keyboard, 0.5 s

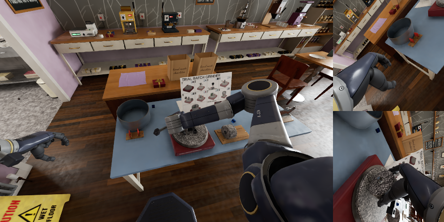R 88 545 392, 45 89 10, -22 0 98, 90, tips 15 -9 124, 24 98 127, 7 94 126, -10 43 56, -22 42 51. L -449 449 195, 0 100 0, -14 0 -99, 49, tips 15 -15 125, 24 -79 125, 6 -79 125, -10 -40 66, -21 -39 60. Base. Camera 687, 0 73 68, 100 0 0

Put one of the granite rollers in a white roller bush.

R> z6 thumb 0 -5 -2 index 0 6 -3 middle 0 11 -1 ring 0 -2 8 little 1 -3 7
